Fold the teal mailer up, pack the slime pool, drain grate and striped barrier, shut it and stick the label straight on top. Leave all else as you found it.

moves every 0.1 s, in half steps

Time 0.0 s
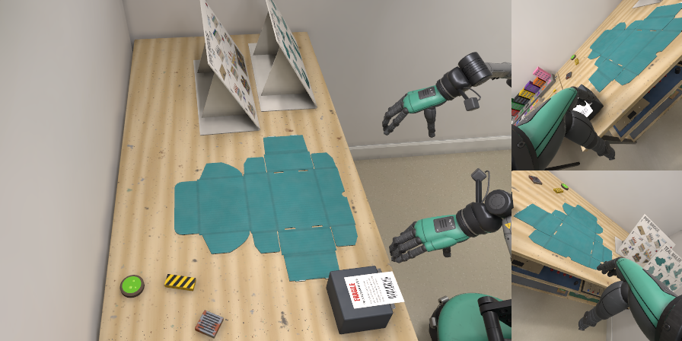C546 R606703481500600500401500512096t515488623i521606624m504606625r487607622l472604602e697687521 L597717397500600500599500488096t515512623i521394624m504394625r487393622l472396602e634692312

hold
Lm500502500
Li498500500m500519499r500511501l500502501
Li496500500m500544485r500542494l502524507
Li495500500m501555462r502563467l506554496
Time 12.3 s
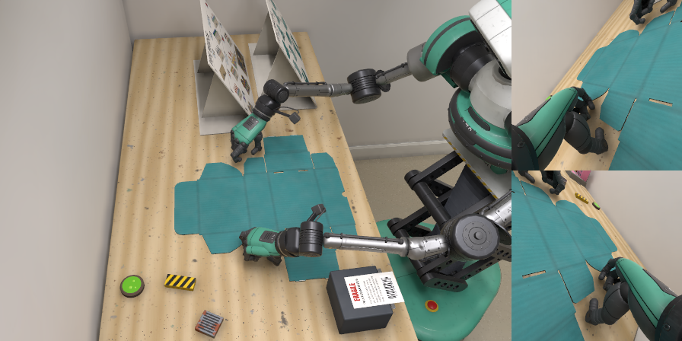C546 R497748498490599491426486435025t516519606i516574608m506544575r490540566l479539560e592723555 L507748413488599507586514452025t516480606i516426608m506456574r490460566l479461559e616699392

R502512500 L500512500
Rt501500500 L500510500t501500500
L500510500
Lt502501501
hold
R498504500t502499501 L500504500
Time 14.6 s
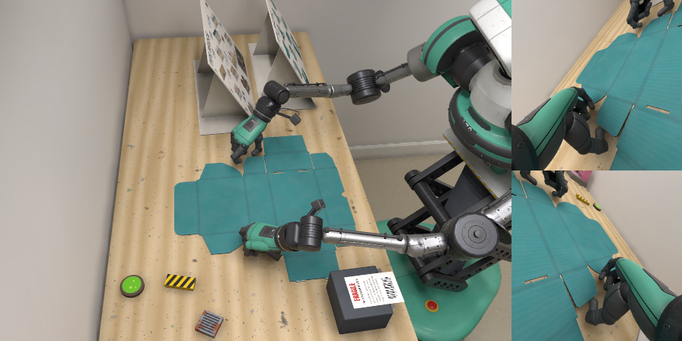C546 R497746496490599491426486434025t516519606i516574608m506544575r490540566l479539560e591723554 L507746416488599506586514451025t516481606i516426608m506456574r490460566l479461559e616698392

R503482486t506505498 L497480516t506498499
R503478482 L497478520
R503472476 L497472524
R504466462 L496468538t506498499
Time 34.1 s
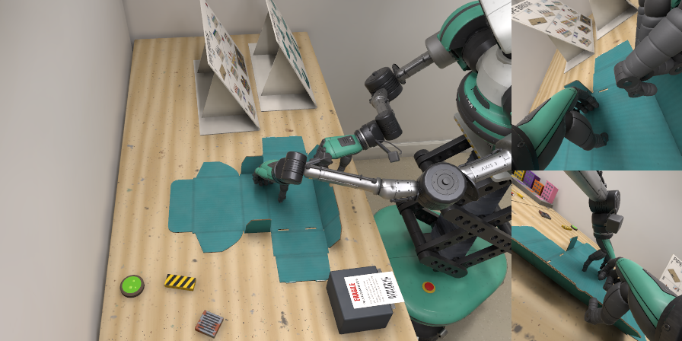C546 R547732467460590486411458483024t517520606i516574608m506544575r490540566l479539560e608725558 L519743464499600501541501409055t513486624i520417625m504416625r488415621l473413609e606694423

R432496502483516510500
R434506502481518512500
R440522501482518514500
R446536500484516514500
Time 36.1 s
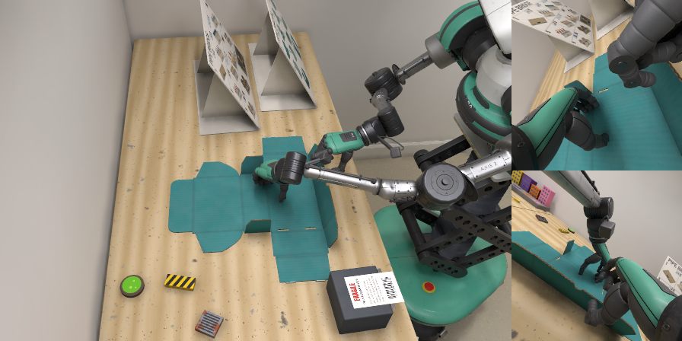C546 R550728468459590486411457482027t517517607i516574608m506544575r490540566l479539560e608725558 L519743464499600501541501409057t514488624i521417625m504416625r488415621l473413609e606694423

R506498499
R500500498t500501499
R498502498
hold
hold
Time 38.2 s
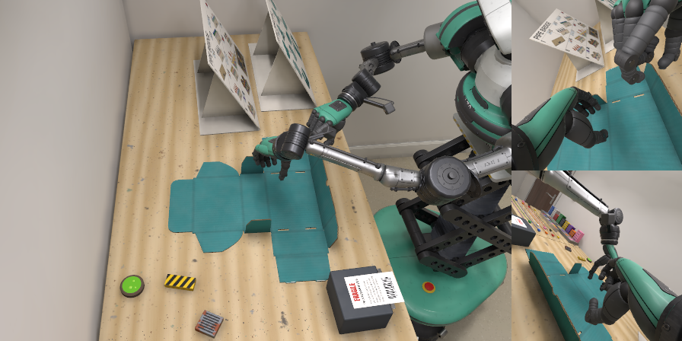C546 R545712475461583461439445443025t517519606i516574608m506544575r490540566l479539560e606715584 L519722464500600501540501409041t515481625i521426625m504425625r488425622l472423609e605686420

R493500511498482504500
R495502509498488502500
hold
R500500500500496502500
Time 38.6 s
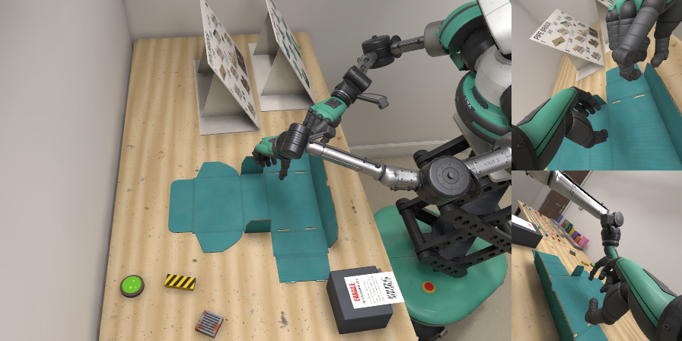C546 R544712477463582456446443438025t517519606i516574608m506544575r490540566l479539560e607712588 L519722465500600501540501409041t515481625i521426625m504425625r488425622l472423609e605686420

hold
R500500500500500500500
hold
hold
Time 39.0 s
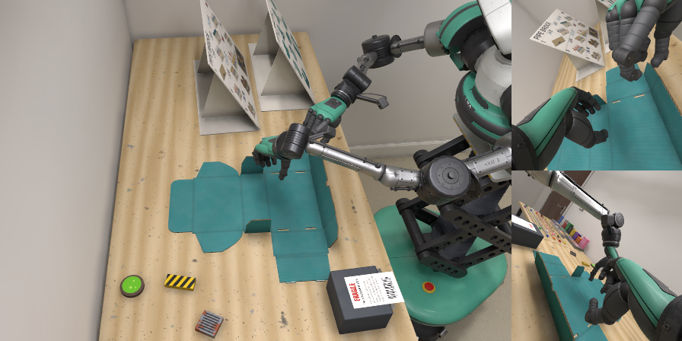C546 R544712477463582456447442438025t517519606i516574608m506544575r490540566l479539560e607712588 L519722465500600501540501409041t515481625i521426625m504425625r488425622l472423609e605686420

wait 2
R502498502
R504498502
R504498502
hold
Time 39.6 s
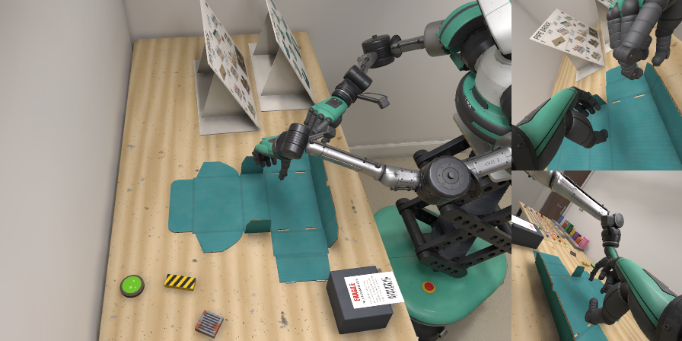C546 R545712477463582456447442438025t517519606i516574608m506544575r490540566l479539560e607712588 L519722465500600501540501409041t515481625i521426625m504425625r488425622l472423609e605686420

hold
hold
B499502499
B497508494
B495517486
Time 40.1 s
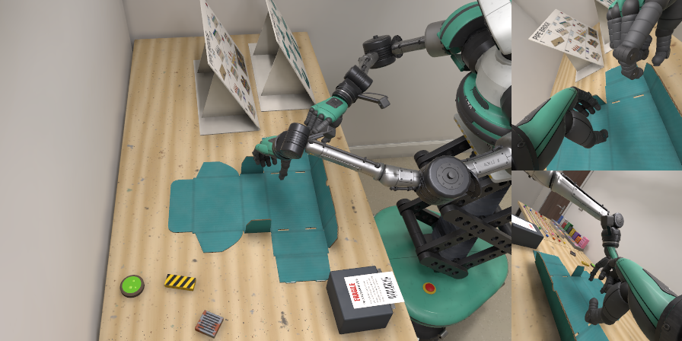C546 R545712477462582456446442439025t517519606i516574608m506544575r490540566l479539560e608712588 L519722465500600500539500408041t515481625i521426625m504425625r488425622l472423609e605686420

B492527477
B489536470
R503498495 B487543465
B486548460
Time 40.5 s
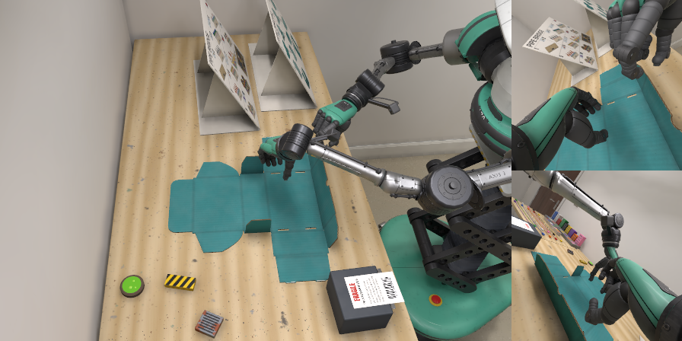C546 R550712474458582460441442444025t517519606i516574608m506544575r490540566l479539560e621712580 L523722464500600501531501405041t515481625i521426625m504425625r488425622l472423609e605686413

B485552457
B484555454
L499500498 B484555455
B484553456
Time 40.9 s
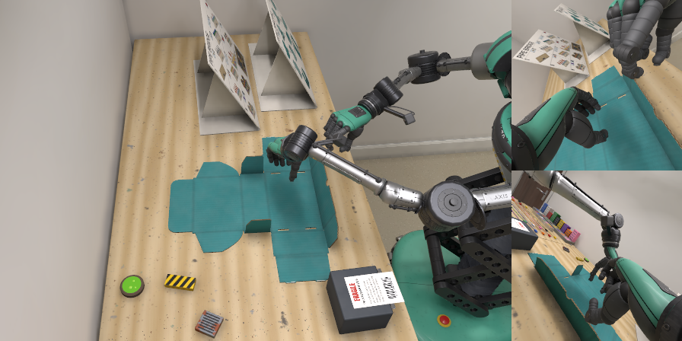C546 R556712470454582466434442452025t517519606i516574608m506544575r490540566l479539560e640712566 L528722463500600501518501402041t515481625i521426625m504425625r488425622l472423609e602686402

B485549459
B487544463
B489537469
B491529476
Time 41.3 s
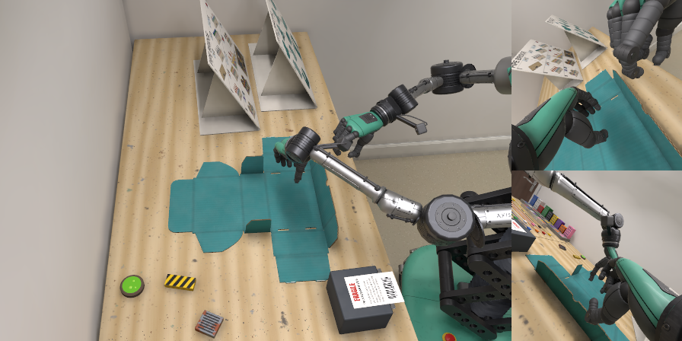C546 R560712466450582471429442459025t517519606i516574608m506544575r490540566l479539560e654712552 L531722462500600501508501400041t515481625i521426625m504425625r488425622l472423609e599686393

B494520484
B497510492
hold
hold
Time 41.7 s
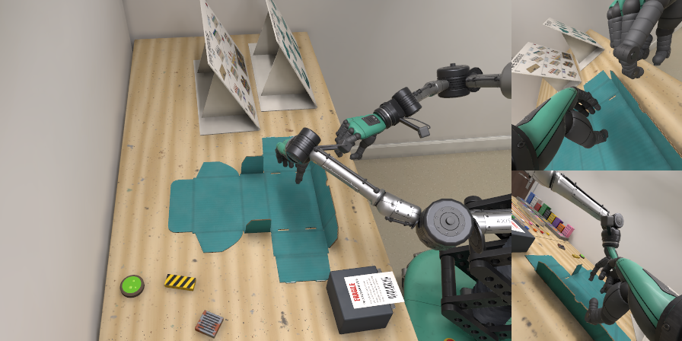C546 R561712465450582472428442460025t517519606i516574608m506544575r490540566l479539560e658712548 L532722462500600501506501400041t515481625i521426625m504425625r488425622l472423609e598686391

hold
hold
hold
hold
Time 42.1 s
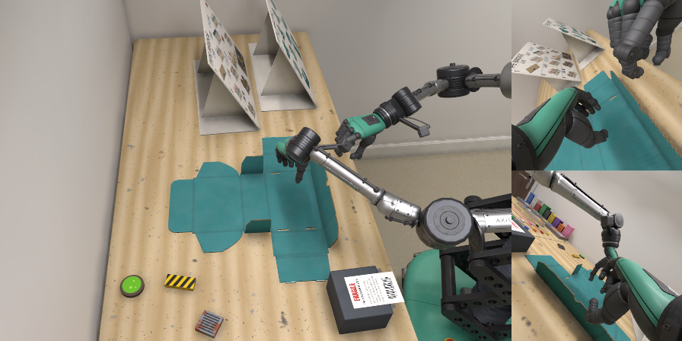C546 R561712465450582472428442460025t517519606i516574608m506544575r490540566l479539560e658712548 L532722462500600501506501400041t515481625i521426625m504425625r488425622l472423609e598686391

hold
R482514536 L507494496500484500500
R464528570 L517490489500468500500
R453534589 L521488485501460502500
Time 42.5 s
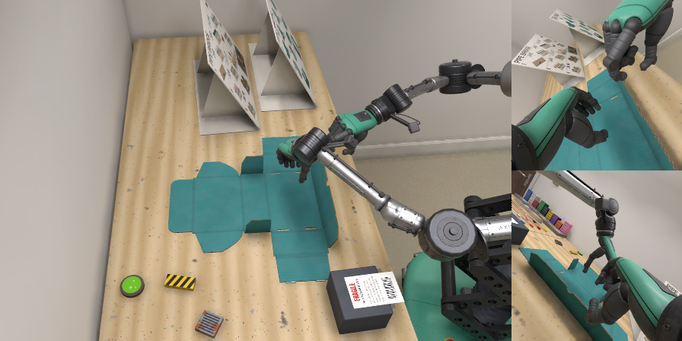C546 R556716474450582472428442460025t517519606i516574608m506544575r490540566l479539560e660710551 L534721461500600501521501402041t515481625i521426625m504425625r488425622l472423609e599688385

R454532586 L522486486501460502500
R459530579 L520488487500460500500
R466526566 L520488487502460499500
R476518546 L520490487503460501500
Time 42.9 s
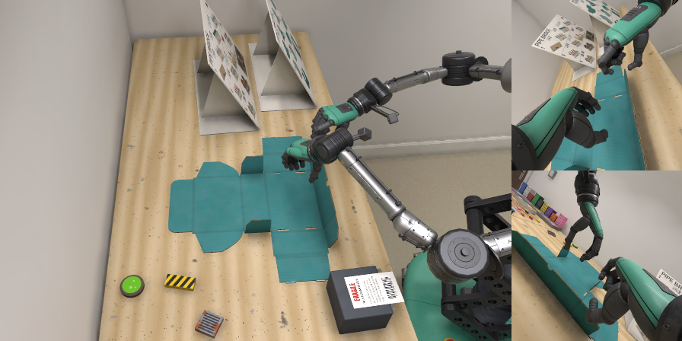C546 R548721489449581472429442461025t517519606i516574608m506544575r490540566l479539560e662705555 L538718458499600501548502412041t515481625i521426625m504425625r488425622l472423609e601689374

R485510528502500499500 L520492487500460500500
R493506513 L520494487500460500500
R496500506 L520496487500460500500e507492474
R499500503 L520500487500460500500e506492477
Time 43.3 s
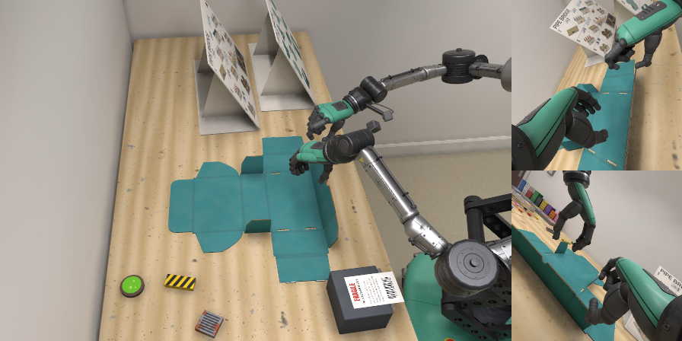C546 R546722492450582472428443460025t517519606i516574608m506544575r490540566l479539560e661703555 L542718456498600501571502430041t515481625i521426625m504425625r488425622l472423609e603689367

L518500486500460500500
L520506487500460500500
L520508487500460500500
L520512487501460502500
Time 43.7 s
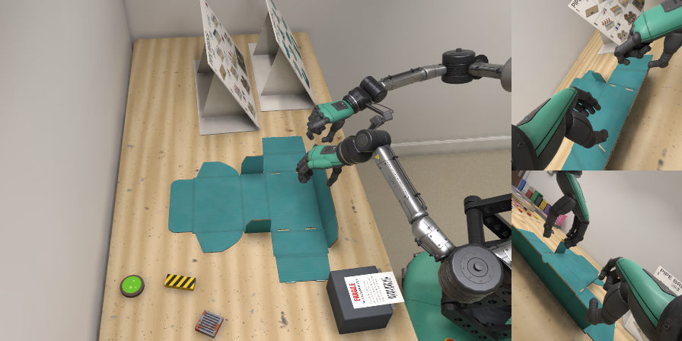C546 R546723492450582472428443460025t517519606i516574608m506544575r490540566l479539560e661703556 L546719453497600501588503453041t515481625i521426625m504425625r488425622l472423609e604689364

L520512487501460502500
L520514487500460500500
L519512488500460500500
L517512489500464500500
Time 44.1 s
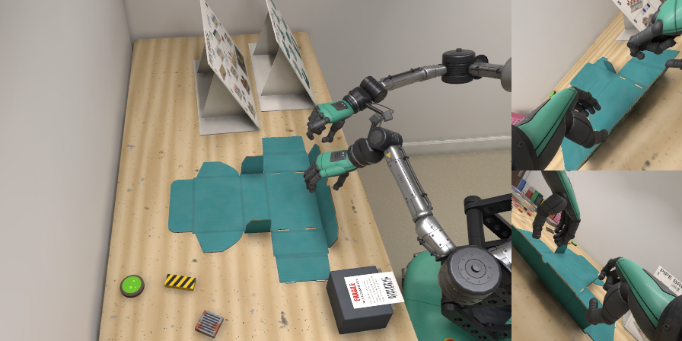C546 R546723492450582472428443460025t517519606i516574608m506544575r490540566l479539560e661703556 L550722450496600501598504480041t515481625i521426625m504425625r488425622l472423609e604691365

L516512492500470500500
L512508494500478500500
L507504496500486500500
L504500498
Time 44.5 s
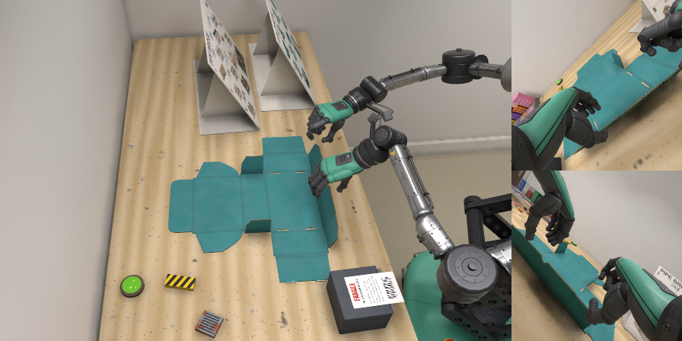C546 R546723492450582472428443460025t517519606i516574608m506544575r490540566l479539560e661703556 L552724449496600500600504494041t515481625i521426625m504425625r488425622l472423609e604692366

L502500499e499492498
hold
hold
hold
hold
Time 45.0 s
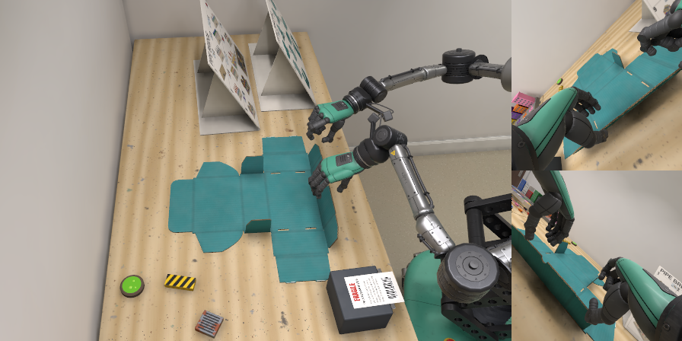C546 R546723492450582472428443460025t517519606i516574608m506544575r490540566l479539560e661703555 L552724449496600500600504494041t515481625i521426625m504425625r488425622l472423609e604691366

L496520500t500496500i500503500m500503500r500503500l500503500
L491540500t500493500i500505500m500505500r500505500l500505500
L488552499m500505500r500505500l500506500
L488546499500498500500t500494500i500505500m500505500r500505500l500505500
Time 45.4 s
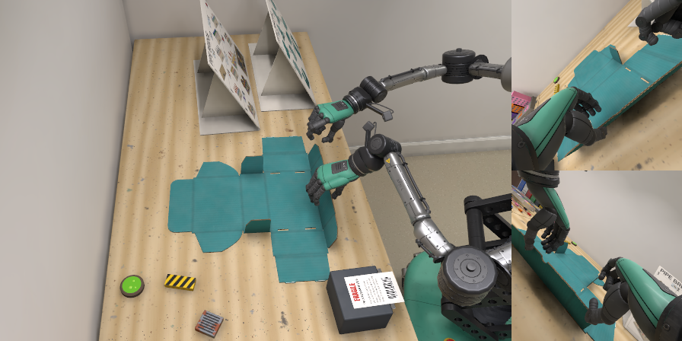C546 R546723492450582472428443460025t517519606i516574608m506544575r490540566l479539560e661703555 L550732449497600500600503494030t515475625i521430625m504430625r488430622l472428609e604694366

L493528499t500500499i500505500m500505500r500505500l500505500
L497510499500500500500t500501500i500505500m500505500r500505500l500505500
L500500500i500505500m500505500r500505500l500505500
Lt500501500i500505500m500505500r500505500l500505500
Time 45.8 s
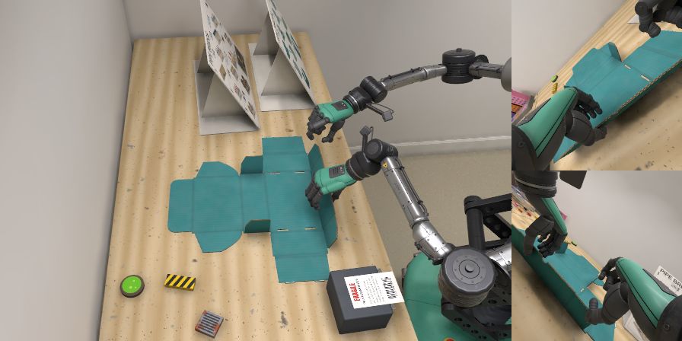C546 R546722492450582472428443460025t517519606i516574608m506544575r490540566l479539560e661703555 L550734449497600500600503495024t515475625i521436625m504436625r488436622l472434609e605695366

Li500505500m500505500r500505500l500505500
Li500505500m500505500r500505500l500505500
Li500505500m500505500r500505500l500505500
Li500505500m500505500r500505500l500505500
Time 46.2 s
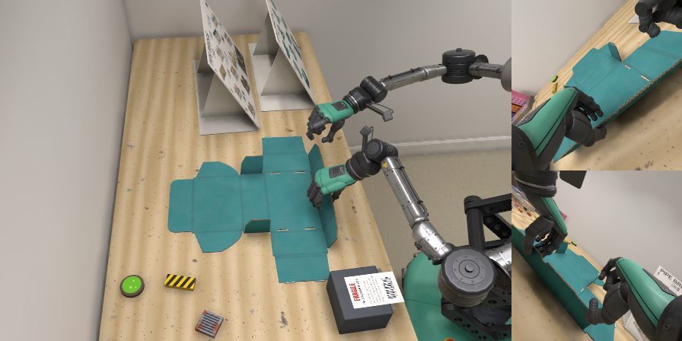C546 R546723492450582472428443460025t517519606i516574608m506544575r490540566l479539560e661703555 L550734449497600500600503495018t515476624i521443626m504443626r488442622l472441609e605695366

Li500506500m500505500r500505500l500505500
Li500506500m500506500r500505500l501505500
Lt500494499i499502499m500501499r500505500l501504500
Lt501482496i499507497m500504498
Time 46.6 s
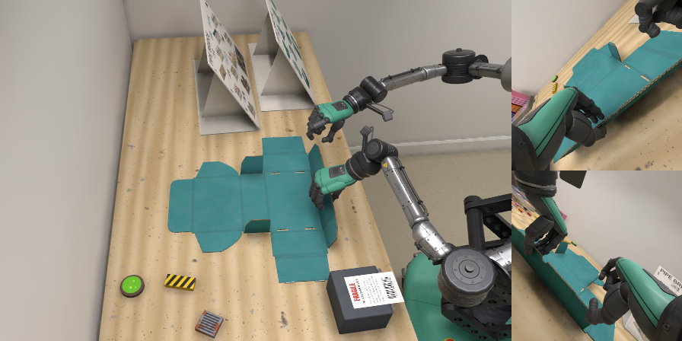C546 R546723492450582472428443460025t517519606i516574608m506544575r490540566l479539560e661703555 L550734449497600500600503495010t515473624i521449625m504448625r488448622l473446609e605695366

Lt500494500i500501500m500502500l500501500
Lt501494499i500503499m500502500r500504500l500504500
Lt502485495i499511495m500504498
Lt503472487i498517491m501507495
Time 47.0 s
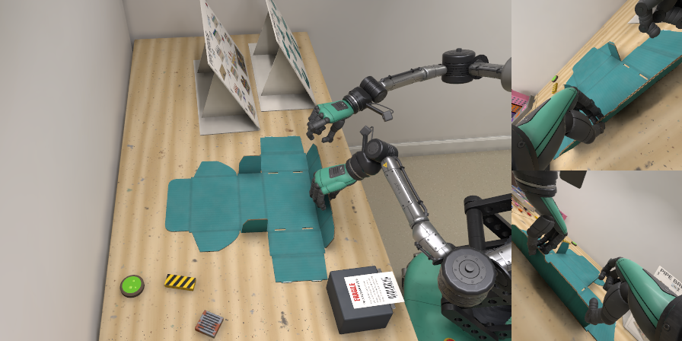C546 R546723492450582472428443460025t517519606i516574608m506544575r490540566l479539560e661703555 L550734449497600500600503495000t516465623i521451624m504451624r488452622l472450609e605695366

R504500500 L503500501t503472487
R521498503500506500500 L513500503500506500500t503472487i498519491m500507497
R541498506500512500500 L523500506500514500500
R551498508498514501500 L531500509500518500500i497520491
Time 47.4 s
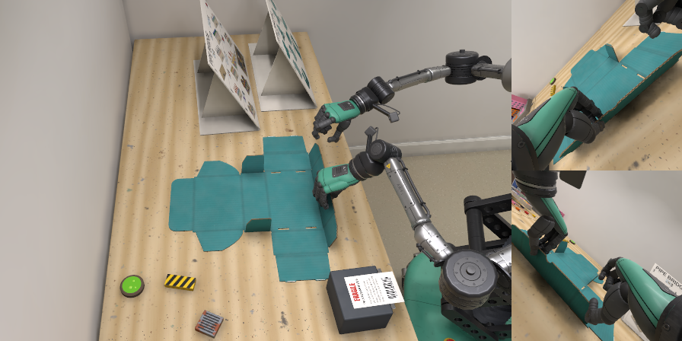C546 R552723493449582475426443464025t517519606i516574608m506544575r490540566l479539560e665705557 L552734450496600500599504489000t516464623i521450625m503452624r488453622l473451609e605695365

R553498507498514501500 L531500509499518498500i498521490
R547498508500514500500 L527500509499516498500
R538498505500512500500 L522500507499514498500
R526498503500508500500 L516500505501510497500
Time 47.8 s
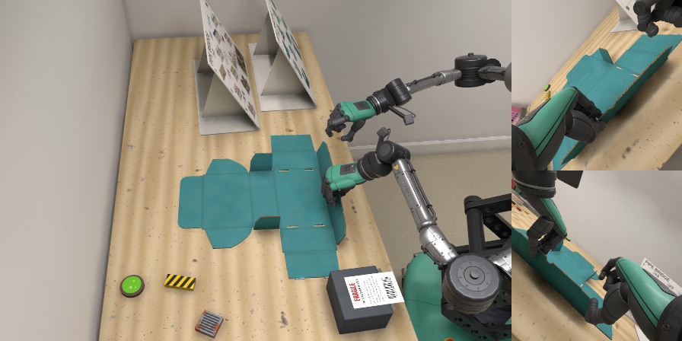C546 R561722495446582479423442471025t517519606i516574608m506544575r490540566l479539560e674709559 L558734451496600500598504478000t517464623i521450625m503454623r488453622l473451609e606696363

R516500501500504500500 L511500504501506497500
R509500500 Lt501472487i498521489m501503498
L503502501500502500500
hold
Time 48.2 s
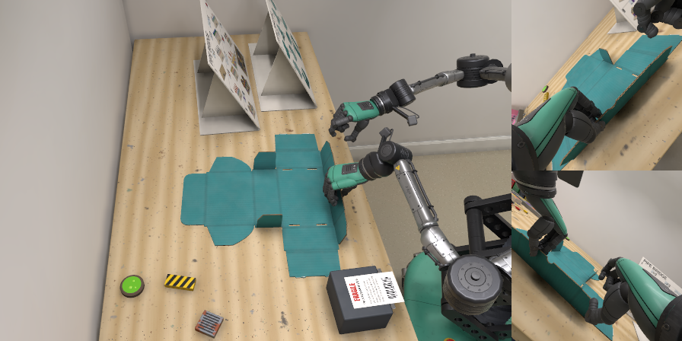C546 R562722495446582480423442472025t517519606i516574608m506544575r490540566l479539560e676710559 L559734452497600501597504477000t517464623i521451625m504454623r488453622l473451609e607696362

hold
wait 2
Re503522487 Lt500472487m501503499
Re506538477
R502500499e507546470
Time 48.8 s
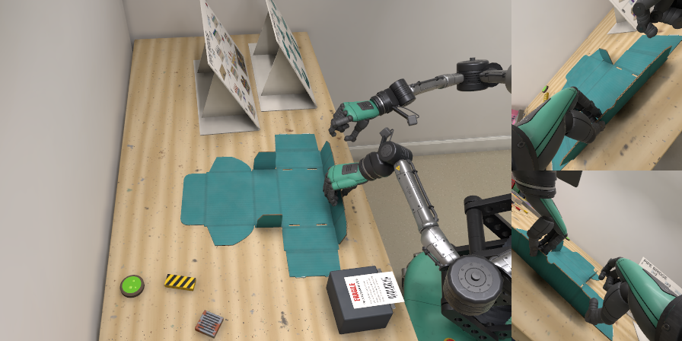C546 R562722495446582480423442472025t517519606i516574608m506544575r490540566l479539560e677714557 L559734452497600501597504476000t517464623i521450625m504454623r488453622l473451609e607696362

R497506499e503536476 L500504500
R490526498500494500500e500518487 L500510500
R482542500500490500500 L497514499
R479550499500488500500 L491514500
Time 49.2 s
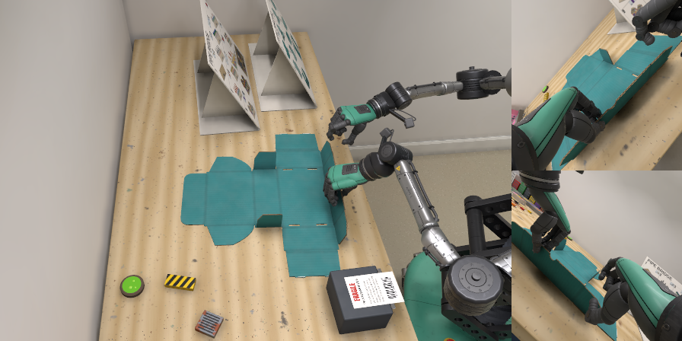C546 R561727495447582478424442469025t517519606i516574608m506544575r490540566l479539560e677718553 L559734452496600501597504476000t517465623i521451625m504454623r488453622l473451609e607696362

R479552499500488500500 L488514499t499472487i498521489m500502499
R478550500500488500500 L490514498
R471540506500490500500
R461518511500492500500
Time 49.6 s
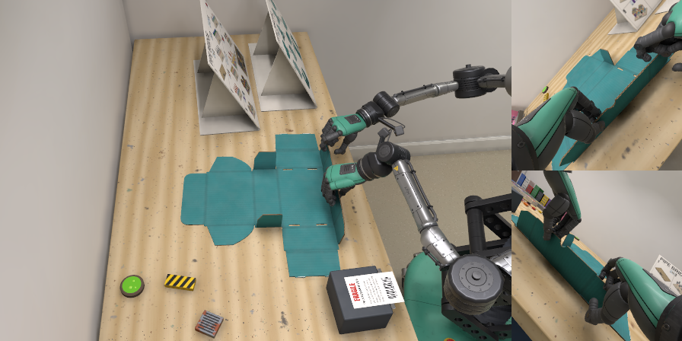C546 R556736494448581474427442463025t517519606i516574608m506544574r490540566l479539560e673716554 L557734452496600502597504476000t516464623i521451625m504454623r488453622l473451609e607696363

R454508512501490497500
R453508508500482496500e449470497 Lt499474488i498523488
R454504499501474497500m500499501e449484483
R458496483500466500500
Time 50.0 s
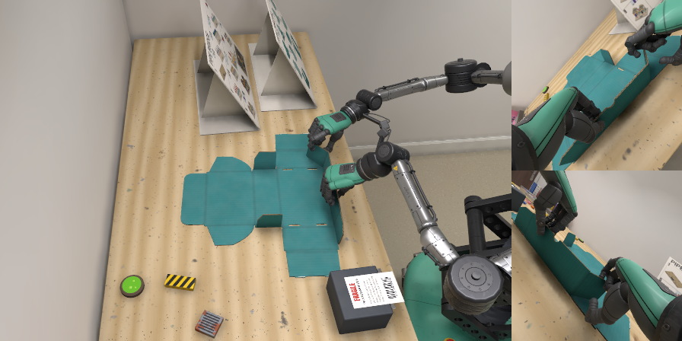C546 R547737496452582469431443455025t517519606i516574608m506544574r490540566l479539560e664711553 L557734452496600501597504477000t516463622i520450625m504453624r488453622l473451609e606696363

R460492471500462500500
R466492464500462500500
R470494459500462500500
R479494455500462500500
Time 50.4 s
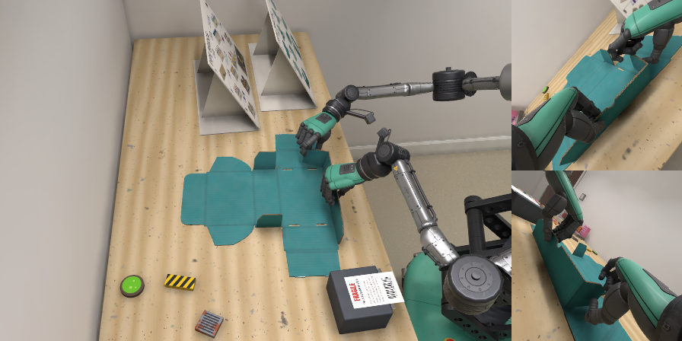C546 R541735488462582457446443438025t517519606i516574608m506543574r490540566l479539560e651712541 L557734452496600501597504476000t516463622i520450625m504453624r488453622l473451609e606696363

R489496452500462500500
R498498452500464500500m500501500
R507500452500464500500 Lt498474488
R518502455500464500500
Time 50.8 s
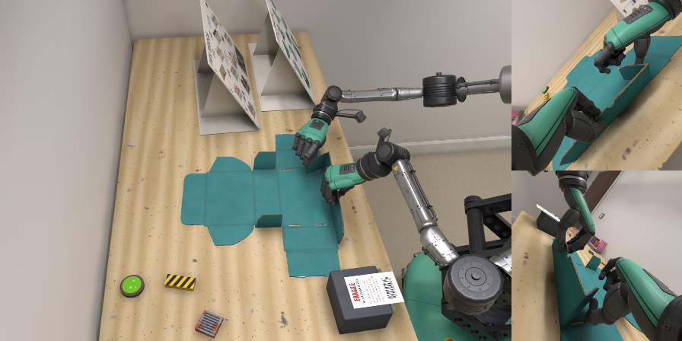C546 R541735478475582448465443426025t516519606i516574608m506544574r490540566l479539560e641709530 L557734452496600501597504476000t516463622i520450625m504453624r488453622l473451609e606696363

R527502460499464498500
R535504467499464498500
R536502473499466498500
R524504486502478499500 Li498524487
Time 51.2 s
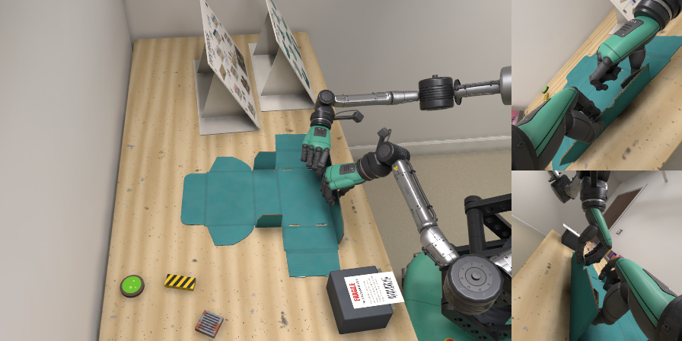C546 R548735470489582443485442420025t516519606i516574608m506544574r490540566l479539560e636706524 L557734452496600502597504476000t516463622i520450625m504453624r488453622l473451609e606696363

hold
hold
R498502501499500498500
Rt501500501
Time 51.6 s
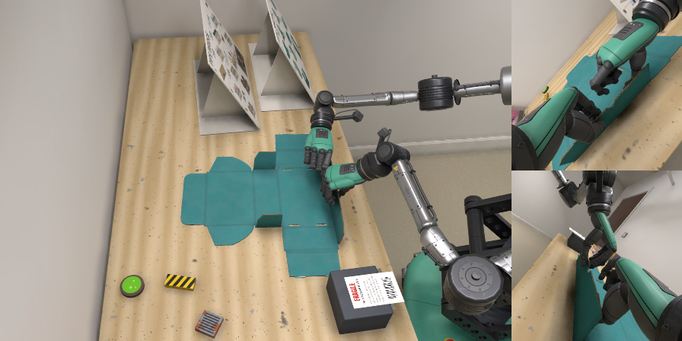C546 R550736469491582443488443419025t516519606i516574608m506544574r490540566l479539560e635705523 L557734452496600502597504476000t516464623i521450625m504453624r488453622l473451609e606696363

hold
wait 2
R496502500
R496504500t501501500 Lt497474488m501502499
R496504500
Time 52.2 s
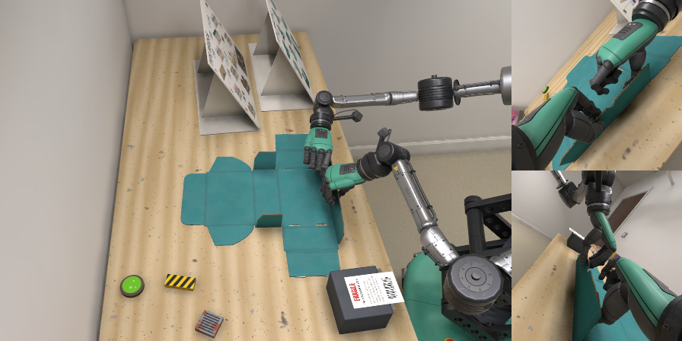C546 R549736469492582443488443419025t517519607i516574608m506544574r490540566l479539560e635705522 L557734452496600502597504476000t516464623i521450625m504453624r488453622l473451609e606696363

Rt501500499
Rt500500499
hold
R499500503 L499516503 B500500501
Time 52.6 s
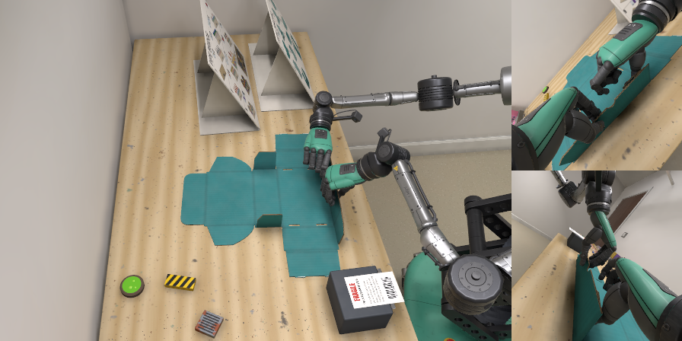C546 R549736469492582443488443419024t517520606i516574608m506544574r490540566l479539560e635705522 L557734452496600502597504477000t516464623i521450625m505453624r488453622l473451609e606696363

R500500509500502500500 L499516507499502498500 B500500503
R501502515 L500516513499504498500i497525487m499501500e496498509 B500500507
R503502523500504500500 L502516521499506498500 B500500510
R504502531500506500500t501499500e519506533 L503516528497506499500 B500500514
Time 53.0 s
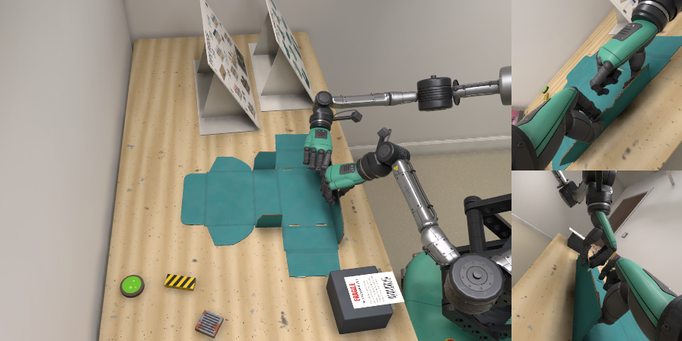C546 R549736469492582443488443419024t517520606i516574608m506544574r490540566l479539560e635706523 L557734452496600502597504476000t516464623i521451625m504453624r488453622l473451609e607695363

R507502537500508500500 L504516536499508498500 B500500516
R508502540500508500500t501499500 L504516540499510498500i497523487m501502499 B500500519
R509502544499508498500t502499500 L503516545499510498500 B500500521
R510502548499510498500 L504516549499510498500 B500500522
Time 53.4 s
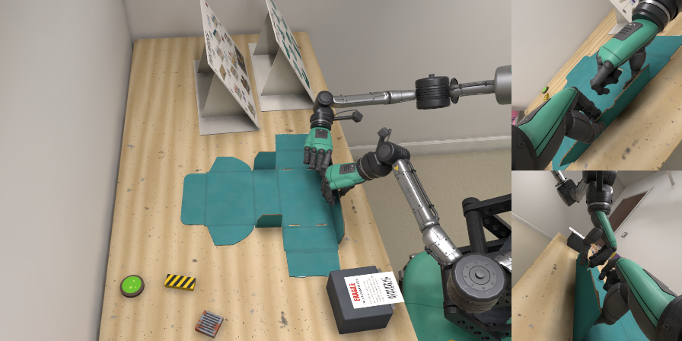C546 R549736470491582443488443419025t518519606i516574608m506544574r490540566l479539560e635708527 L557734452496600501597504476000t515465623i521451625m505454624r488453622l473451609e609696364

R510502550500510500500 L503516549499510498500 B500500523
R509502550500510500500t502500500 L505516550499512498500i497523487m499500500 B500500523
R510502548499508498500 L504516550499512498500 B500500522
R508502546499508498500t502500500 L504516545500510500500 B500500521
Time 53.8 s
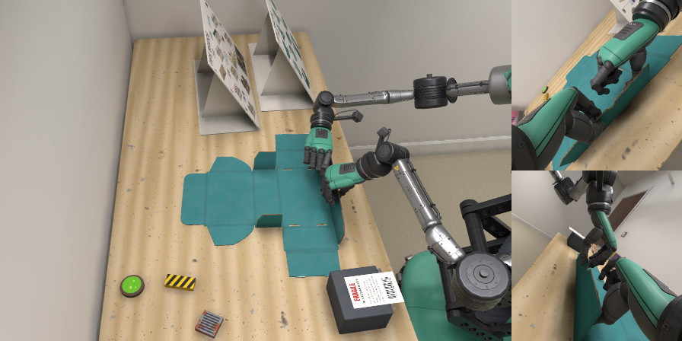C546 R549736470491582444487443419025t519519606i516574608m506544574r490540566l479539560e635710531 L557734452497600501597503476000t515465623i521451625m504453624r488453622l473451609e611697365

R509502544500508500500t502500500 L504514543500510500500e491500529 B500500520
R508502537500508500500t502500500 L504516539499508498500i497524487m501501499e492498526 B500500517
R505502530 L502516533499506498500 B500500514
R503502524498504499500 L501514525499506498500 B500500511
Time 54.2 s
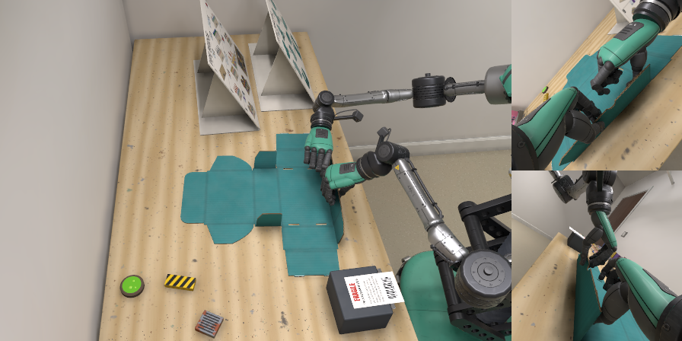C546 R550736470491582444487443419025t520519606i516574608m506544574r490540566l479539560e634711533 L557734452497600501597504477000t515465623i521451625m505453624r488453622l473451609e613696366

R501502516 L501516516 B500500508
R500502508500502500500 L501516510 B500500504
L499516504500502500500
hold
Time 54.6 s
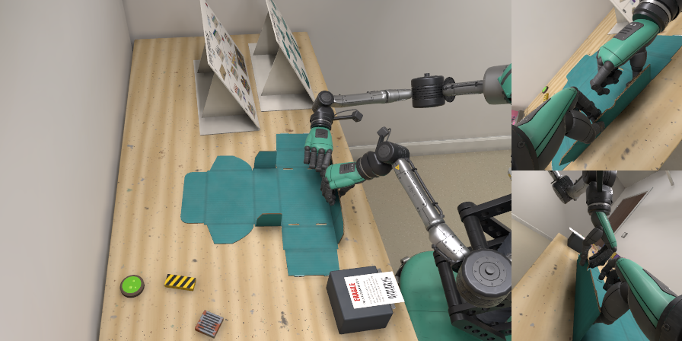C546 R549736470491582443488443419025t520519606i516574608m506544574r490540566l479539560e634711534 L557734452496600501597504476000t515465623i521451625m505453624r488453622l473451609e614696366

R498502501t500500501
Lm499500500
hold
hold
R498464499t499501499 L498502501500500500500
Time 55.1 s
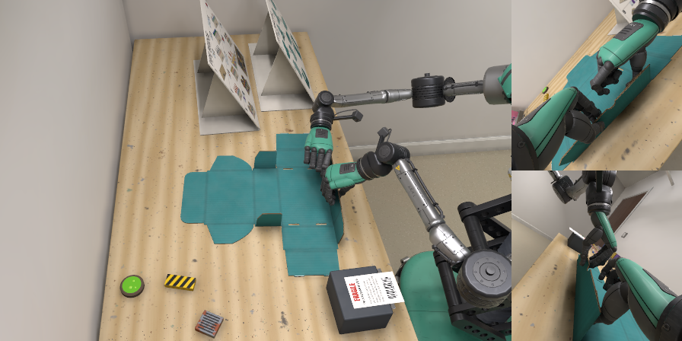C546 R550736470491582443488443419025t520519607i516574608m506544574r490540566l479539560e634711534 L557734452496600501597504476000t515465623i521451625m504453624r488453622l473451609e614696366

R496428499502502499500
R492420508508506498500
R489438522515510496500 Lt498474489i497525486m501502500
R486468539523516492500t498500500
